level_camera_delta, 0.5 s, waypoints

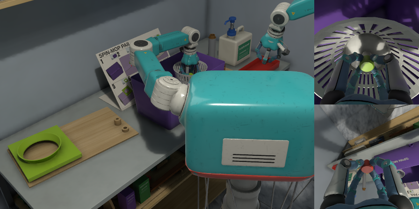R 408 652 1279, -9 96 27, -89 -20 41, 21, tips 0 -17 122, 18 0 123, 0 17 122, -17 0 122. L 116 831 1484, 0 100 0, 38 0 93, 24, tips 0 19 122, 19 0 122, 0 -18 122, -19 0 122. Base. Camera 961, -3 55 83, 100 5 0

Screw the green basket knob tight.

R500500500500500500485t502528480i460495466m509466474r530494480 L501500500500625500485t500477486i467500477m500532478r533500477 B500500500
